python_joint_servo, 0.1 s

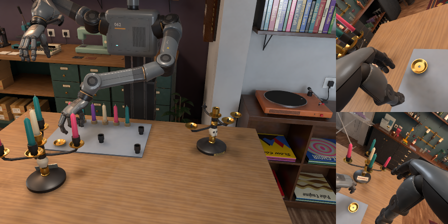R joints 47 118 -45 139 74 -41 66, 523 -299 1254, 15 13 -98, 99 -8 14, 96, tips 17 -13 122, 29 106 123, 6 107 125, -18 107 121. L joints 59 14 -72 74 38 -51 40, 605 -152 970, 0 -1 -100, -77 64 -1, 62, tips 17 -7 124, 27 -86 125, 6 -86 125, -13 -40 67. Torso joints 794. Camera 1568 350 1557, -89 -8 -44, -11 99 3
right.servo_j([0.825, 2.067, -0.778, 2.422, 1.286, -0.720, 1.150])
right.gripper.move(0.096)
right.move_thumb(0.017, -0.013, 0.122)
right.move_index(0.029, 0.106, 0.123)
right.move_middle(0.006, 0.107, 0.125)
right.move_ring(-0.018, 0.107, 0.121)
left.servo_j([1.031, 0.242, -1.251, 1.293, 0.658, -0.886, 0.693])
left.gripper.move(0.062)
left.move_thumb(0.017, -0.007, 0.124)
left.move_index(0.027, -0.086, 0.125)
left.move_middle(0.006, -0.086, 0.125)
left.move_ring(-0.013, -0.040, 0.067)
torso.move(0.794)

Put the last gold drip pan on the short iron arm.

right.servo_j([0.825, 2.068, -0.778, 2.423, 1.287, -0.719, 1.150])
left.servo_j([1.063, 0.078, -1.273, 1.076, 0.652, -0.814, 0.685])
